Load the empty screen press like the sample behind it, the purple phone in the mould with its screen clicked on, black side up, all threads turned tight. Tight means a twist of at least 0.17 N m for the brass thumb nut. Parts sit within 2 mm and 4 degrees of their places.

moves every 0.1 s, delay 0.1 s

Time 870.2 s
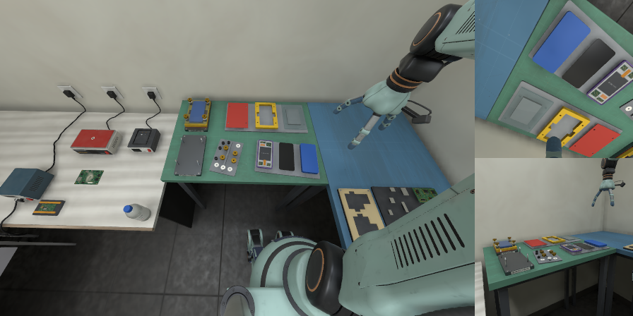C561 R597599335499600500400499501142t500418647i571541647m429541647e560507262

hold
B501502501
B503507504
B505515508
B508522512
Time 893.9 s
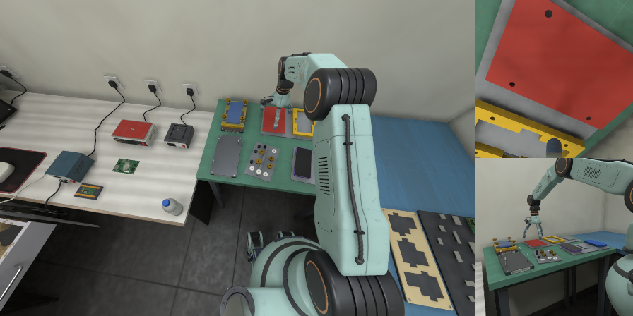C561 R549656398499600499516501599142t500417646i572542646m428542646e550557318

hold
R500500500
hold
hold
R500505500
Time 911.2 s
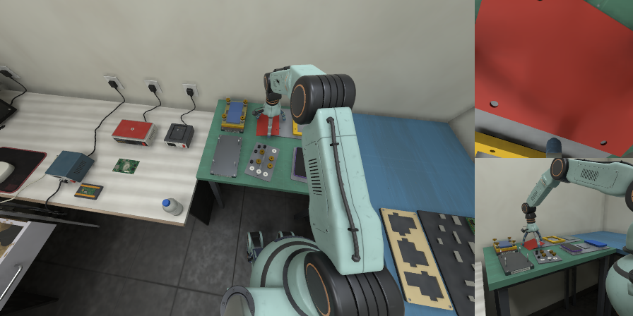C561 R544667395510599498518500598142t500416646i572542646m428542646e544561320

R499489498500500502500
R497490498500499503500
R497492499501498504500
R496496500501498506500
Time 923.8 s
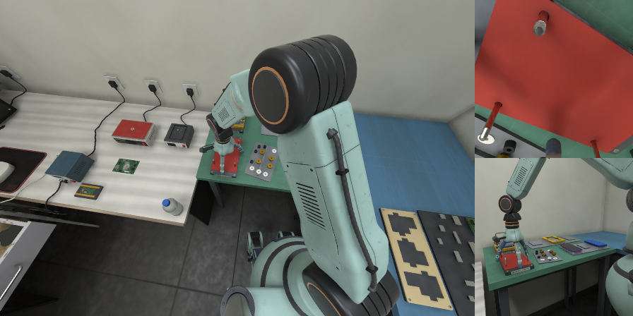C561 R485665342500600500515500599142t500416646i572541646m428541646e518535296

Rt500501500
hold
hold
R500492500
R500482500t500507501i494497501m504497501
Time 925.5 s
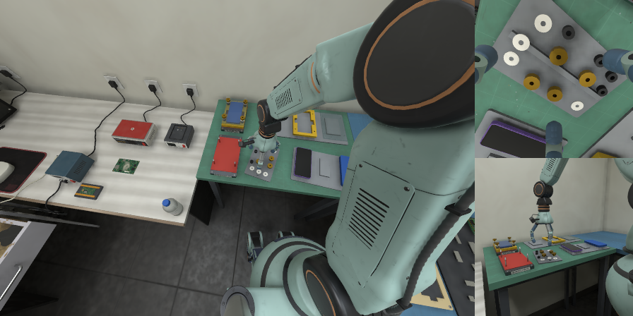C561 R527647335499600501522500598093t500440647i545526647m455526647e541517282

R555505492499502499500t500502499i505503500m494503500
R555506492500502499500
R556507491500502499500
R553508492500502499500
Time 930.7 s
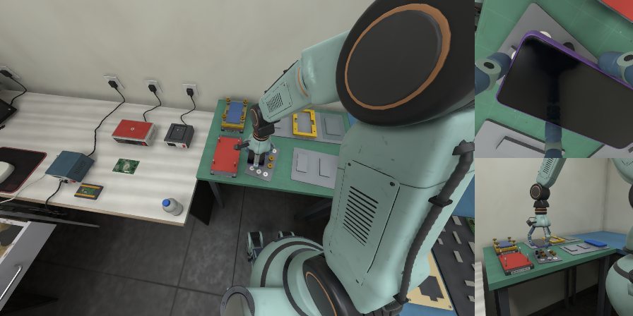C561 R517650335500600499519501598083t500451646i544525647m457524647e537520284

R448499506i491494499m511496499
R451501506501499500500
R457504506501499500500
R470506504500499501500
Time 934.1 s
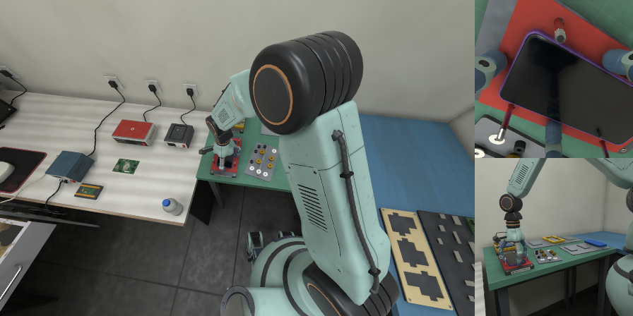C561 R485664339500600500516500599093t500446646i548528646m453527646e519534294

hold
Ri502501500m498501500
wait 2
R500491500
R500482500t500493500i506504500m494504500
R501474500t500482500i515509500m485509500
R503471502t500474501i523513499m477514500
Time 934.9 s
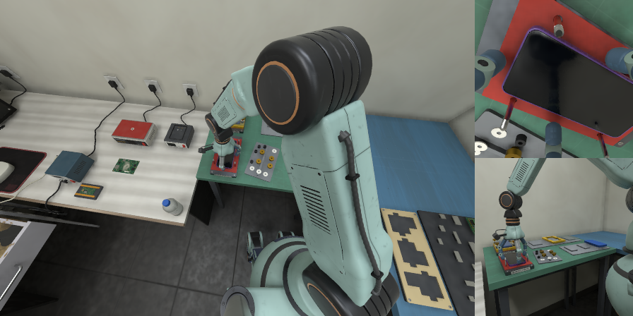C561 R485659339500600500516500599101t500443646i552530647m449529647e521530291

R512474507t500480500i518510499m481511499
R524481512
R537487518t500494498
R546491523t500496499
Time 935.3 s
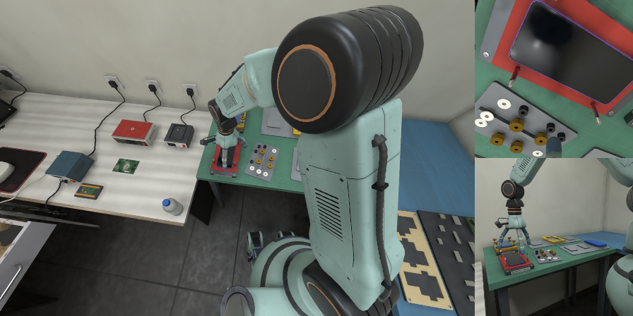C561 R492649343500600500516500599142t500420647i572542646m428541646e528525289

R549494526t500498499
R550496526
R551498526
R550500525500501500500
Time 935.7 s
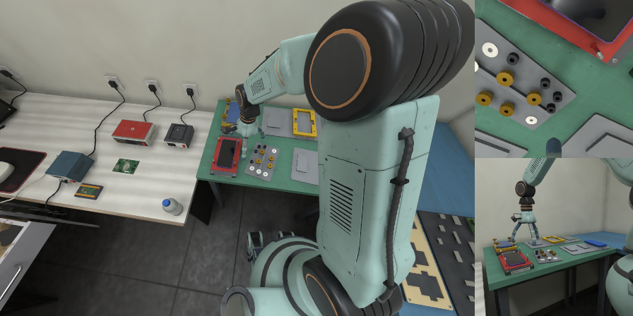C561 R511646353499600500516500599142t500417646i572542646m428541646e535525291

R550501525
R550501526
R550502526
R550502526
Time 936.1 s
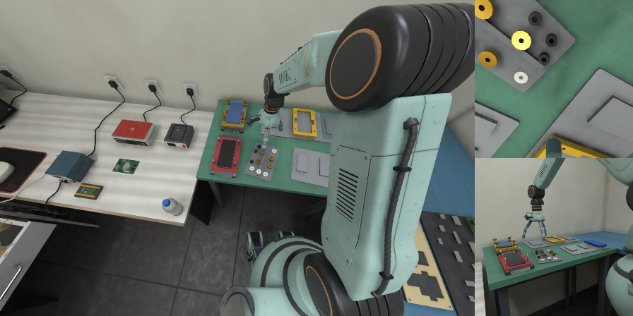C561 R533647364499600499517501599142t500417646i572542646m428541646e544528297

R550503526
R550504526
R550505525
R549506525
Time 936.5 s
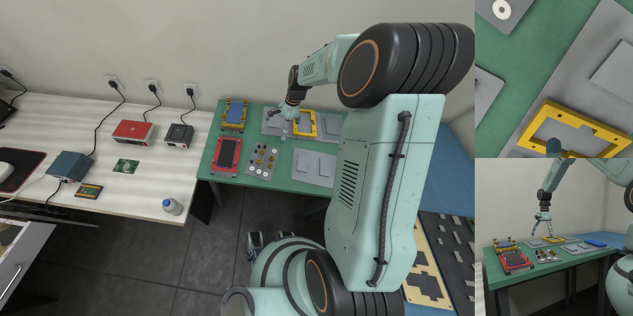C561 R558648376498600499516501599142t500417646i572542646m428541646e556537305

R550508525
R548509525
R543510523
R536511519
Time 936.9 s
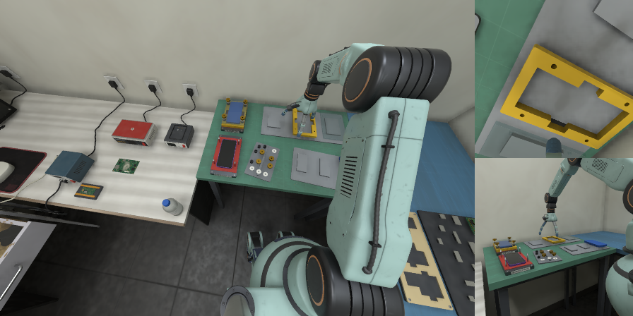C561 R579652387498600499516501599142t500417646i572542646m428541646e566549313

R525511513
R515509508
R507505503
R502502500500501499500
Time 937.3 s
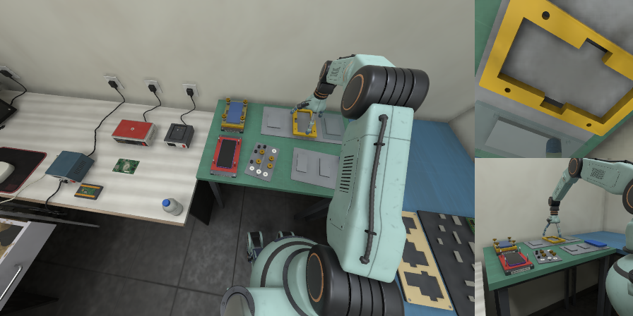C561 R589656392499600500516500599142t500417646i572542646m428541646e569556316

hold
hold
R500507500
R500515500
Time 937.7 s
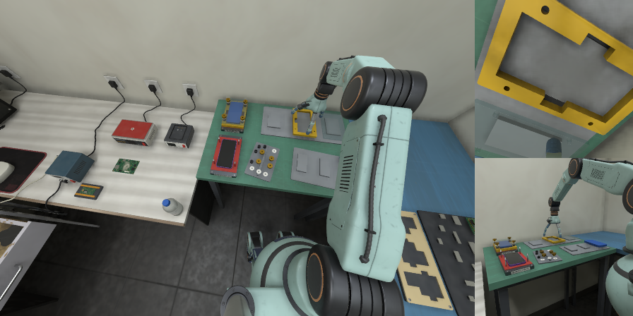C561 R589656392499600500517500599142t500417646i572542646m428541646e569556316

R500518501
R500517501
R500515500
R500511500
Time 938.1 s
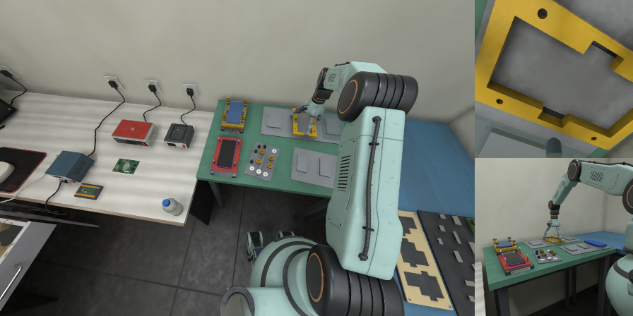C561 R589664392499600499517501599142t500417646i572542646m428541646e570560318

R500506500
R500502500
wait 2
Rt500507501i496498501m504498501
hold
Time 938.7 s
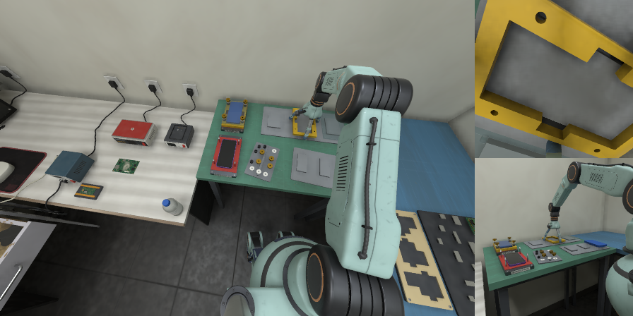C561 R589666392499600500517500599142t500417646i572542646m428541646e570561318

Rt500506501m505497501
Rt500501500i495497500m504498500
Rt500498500m504498500
Ri500499500m500501500
Rt500505502i493497503m507496503
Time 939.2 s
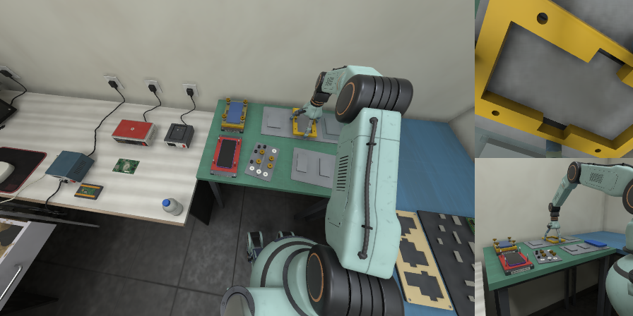C561 R589666392499600500517500599139t500422646i567538646m433538646e570561318

Rt500512503i486493505m515492504
Rt500516503i480489505m521488504
hold
Ri481490504
Rm519490504
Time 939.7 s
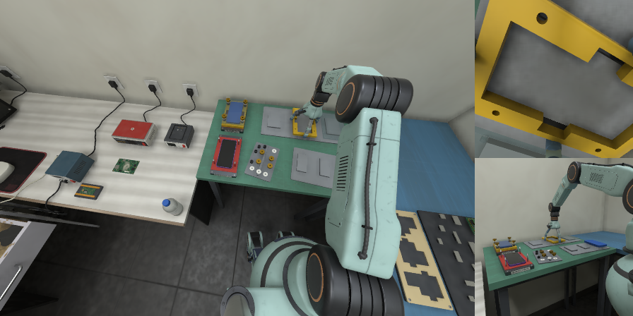C561 R589666392499600500517500599134t500425648i566537648m435537647e570561318

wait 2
R499494499
R495487497
R483482492
R470480486
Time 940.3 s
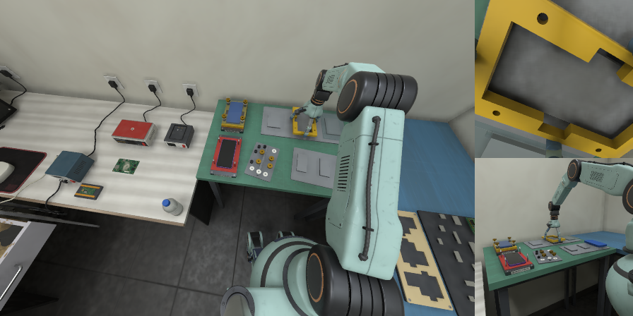C561 R588663391499600500517500598134t500426648i566538648m435538647e569559317

R460482481
R456485478
R453488477t500507501i479493503m521493503
R452489477500499500500i478495503m522494503
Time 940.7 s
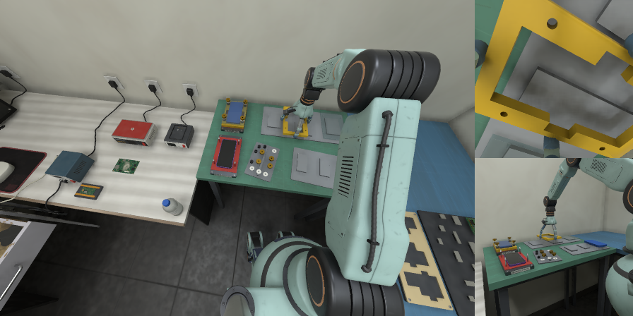C561 R567655381500600500517500598126t500433649i566533648m435534648e559543310

R452490477t500503501i477496503m523496503
R452492477i478498503m522498503
R452493477i479499503m522499503
R452494477t500501500
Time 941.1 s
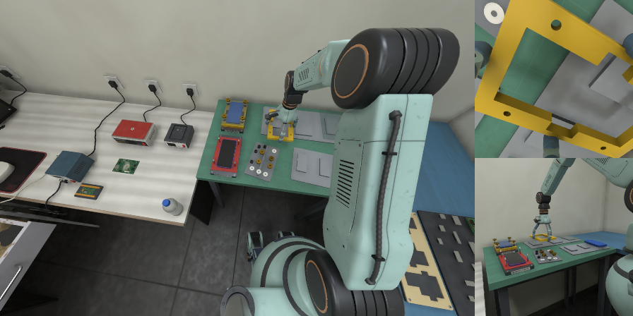C561 R549652373500600500517500599125t500434650i565533648m435534648e551536304

R452494477i478499503
R452495476i478499503m522498503
R452496476t500499500m523499503
R452496477t500504500i481492503m519492503
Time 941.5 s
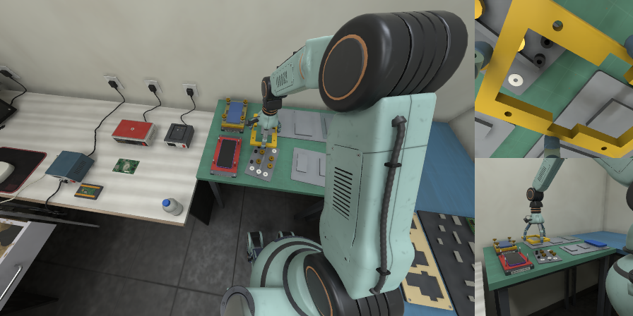C561 R525649361500600500517500599126t500435650i565535648m435535648e540529297

R452497477
R452498477500499501500
R452499476t500504501i481494504m519494503
R452500477i481495503
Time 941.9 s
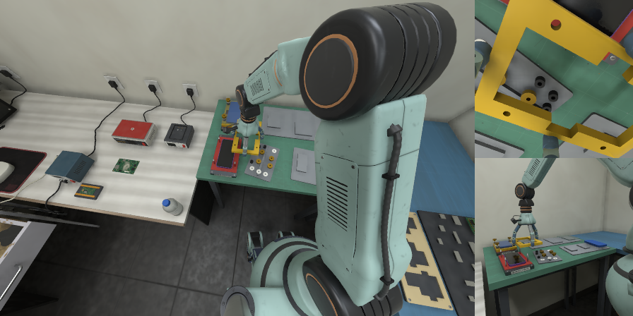C561 R504649351500600500516500599125t500434649i566533648m435533648e531527292

R456503479m519495503
R462505481
R473507487
R484507492
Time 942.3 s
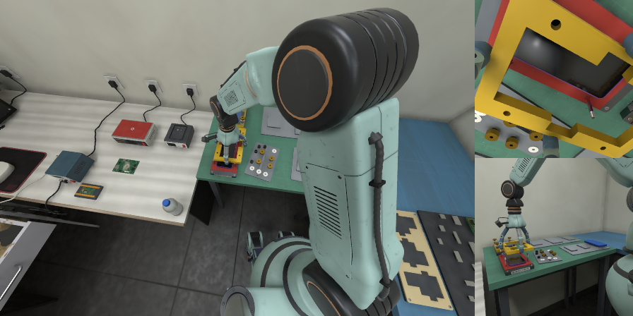C561 R489650343500600500516500599125t500434650i566533648m435533648e525527290

R493505497i481496503
R498502499
hold
Rm520496503
R500499499
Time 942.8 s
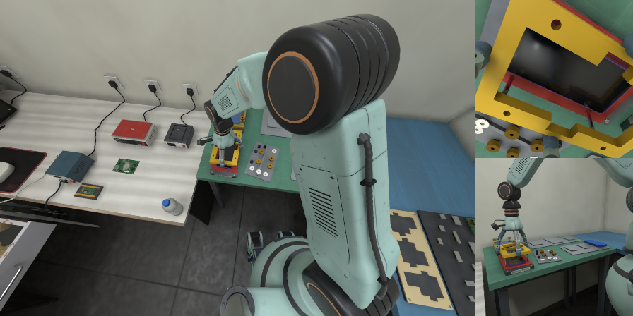C561 R485652342500600500516500599125t500435650i565533648m435533648e522529290

R499499495501500500500
R498500491
R498501493
R499502498
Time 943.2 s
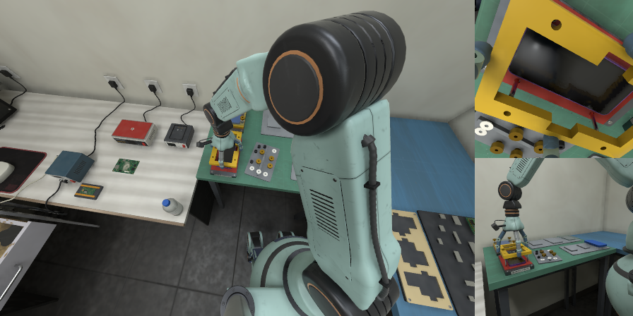C561 R485652339500600500516500599125t500435650i566533648m435533648e522528289

R500503500
R501504500
R500504500
R500504500501500499500
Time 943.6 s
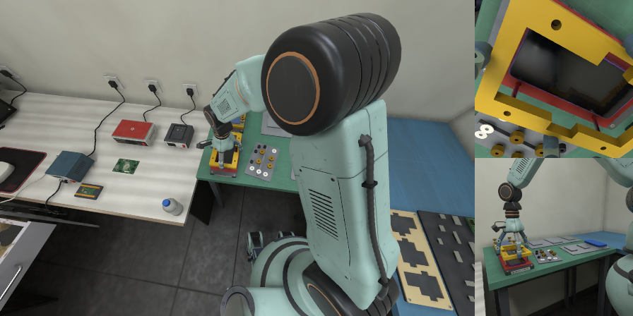C561 R485654339500600500516500599125t500435650i566533648m435533648e522528290

hold
Rm520496503
hold
hold
R500501500
